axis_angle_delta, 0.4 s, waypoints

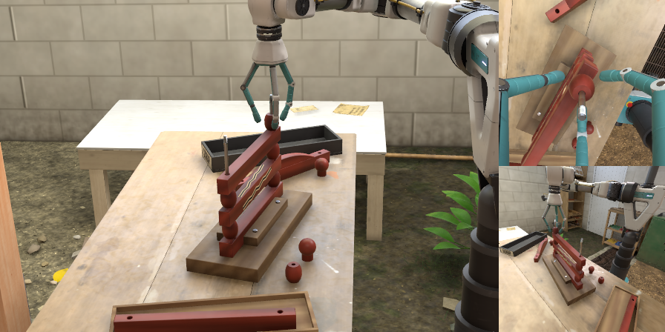R 468 -370 968, 0 0 -100, -94 35 0, 56, tips 0 -34 199, 30 17 199, -30 17 200. Base. Camera 494 1457 1612, 2 -92 -39, -100 0 -4

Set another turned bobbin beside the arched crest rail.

position: 0.0 0.0 -0.1; rotation: 0.08 -0.89 -0.46 0.1; gripper: 4.3; thumb: 0.0 0.8 0.0; index: -0.7 -0.4 0.0; middle: 0.8 -0.5 0.0
base: 0.0 0.0 0.0
